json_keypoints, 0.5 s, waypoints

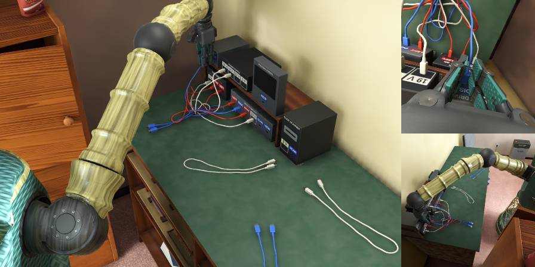R 987 -433 980, 4 -5 -100, 81 58 1, 14. Base. Camera -583 -614 1862, 78 11 -62, 11 -99 -3
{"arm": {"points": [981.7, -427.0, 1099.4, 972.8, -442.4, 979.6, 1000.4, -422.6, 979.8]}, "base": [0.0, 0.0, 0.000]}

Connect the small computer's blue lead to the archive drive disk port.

{"arm": {"points": [981.3, -427.0, 1098.9, 968.1, -446.4, 979.0, 1005.5, -419.4, 979.4]}, "base": [-0.1, 0.0, 0.001]}
